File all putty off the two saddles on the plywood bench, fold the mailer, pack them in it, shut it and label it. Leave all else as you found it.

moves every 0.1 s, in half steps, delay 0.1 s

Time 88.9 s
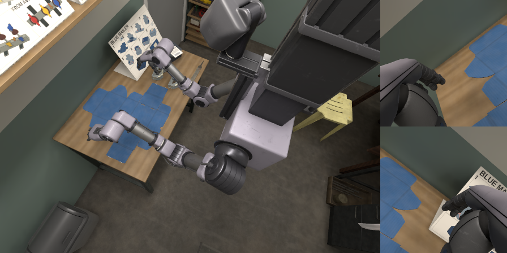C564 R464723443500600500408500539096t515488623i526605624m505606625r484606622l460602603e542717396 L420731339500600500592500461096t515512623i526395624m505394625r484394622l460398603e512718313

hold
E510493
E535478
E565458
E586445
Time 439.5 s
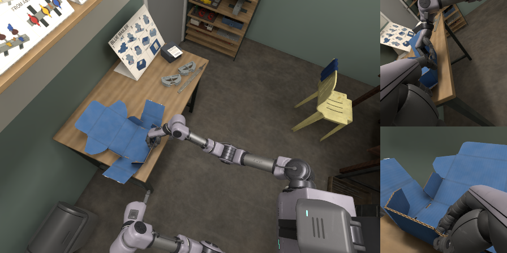C564 R474763338480583449403491523000t515538624i521552624m505552624r489551622l471550609e579744324 L472737253498600504490504401096t515538607i529368605m505460564r489463559l473464555e541716212

L489492486503468481500
L491490485503468481500
L489490486503470481500
L489492484503470481500
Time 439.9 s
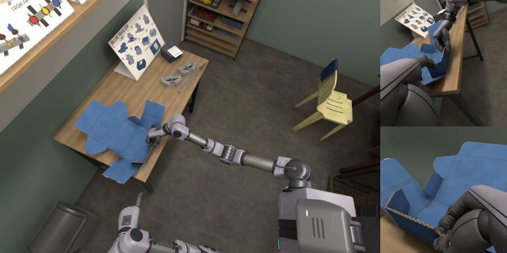C564 R474763338480583449403491523000t515538624i521552624m505552624r489551622l471550609e579744324 L470735249511599507515505401096t515538607i529368605m505460564r489463559l473464555e540715209

L489490484502470479500
L489490486502470479500
L487490484503470481500
L487492484505470481500
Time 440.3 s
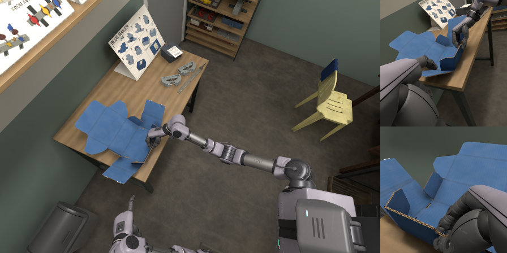C564 R474763338480583449403491523000t515538624i521552624m505552624r489551622l471550609e579744324 L468733246524596513537503407096t515538607i529368605m505460564r489463559l473464555e538714206

Ri500496499 L487492484504470479500
L489492484502470479500
L487490484502470479500
L487492484504470479500
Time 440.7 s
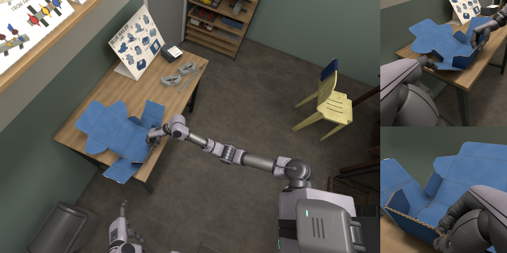C564 R474763338480583449403491523000t515538624i521552625m505552624r489551622l471550609e579744324 L466731243535591522558498419096t515538607i529368605m505460564r489463559l473464555e537713202

L487492482505470481500
L485492482505470481500
L485490482504470479500
L485490482504470479500
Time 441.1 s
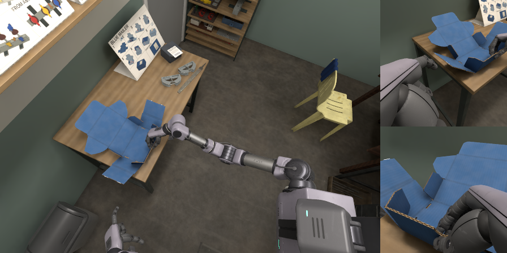C564 R474763338480583449403491523000t515538624i521552625m505552624r489551622l471550609e579744324 L463728240542584534574490434096t515538607i529368605m505460564r489463559l473464555e536712199

L484492480505470481500
L485492482505470481500
L485492482504470479500
L484492480504470479500
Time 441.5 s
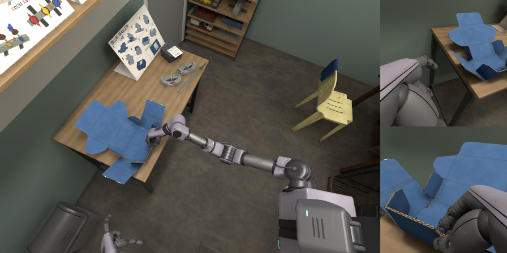C564 R474763338480583449403491523000t515538624i521552625m505552624r489551622l471550609e579744324 L460726236546575547585479452096t515538607i529368605m505460564r489463559l473464555e535711196

L484492480507470481500
L484492480507470481500
L484492479506470479500
L482492479506470479500
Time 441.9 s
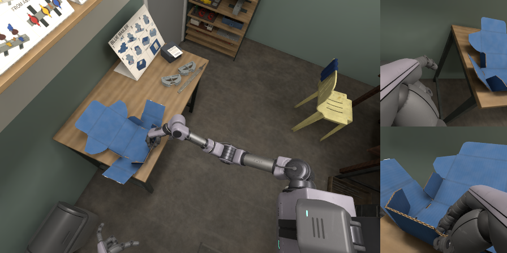C564 R474763338480583449403491523000t515538624i521552625m505552624r489551622l471550609e579744324 L456724233544566561590466471096t515538607i529368605m505460564r489463559l473464555e534711193

L482492481505472481500
L482492479505470481500
L482492477507470481500
L482492479507470481500
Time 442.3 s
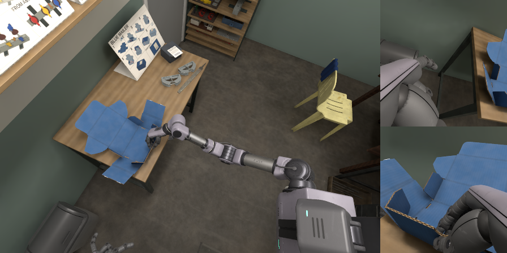C564 R474763338480583449403491523000t515538624i521552625m505552624r489551622l471550609e579744324 L452722228539556573588453490096t515538607i529368605m505460564r489463559l473464555e533709190

L482492479507470481500
L484492477507470481500
L484492477507470481500
L482490479507470482500
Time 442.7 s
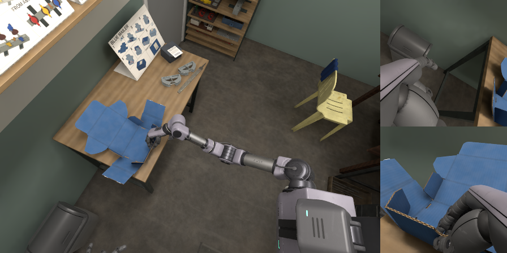C564 R474763338480583449403491523000t515538624i521552625m505552624r489551622l471550609e579744324 L448719224528547584580440506096t515538607i529368605m505460564r489463559l473464555e533708187

L482490479507470482500
L484490477507470482500
L483490475509470482500
L484490477509468482500
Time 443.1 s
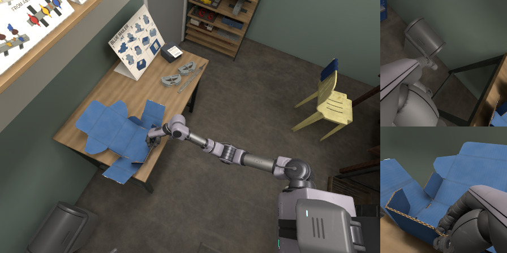C564 R474763338480583449403491523000t515538624i521552625m505552624r489551622l471550609e579744324 L443717219514539591567429520096t515538607i529368605m505460564r489463559l473464555e532707185

L484490479507470482500
L484490479507470482500
L484490477509468482500
L486490476509468482500
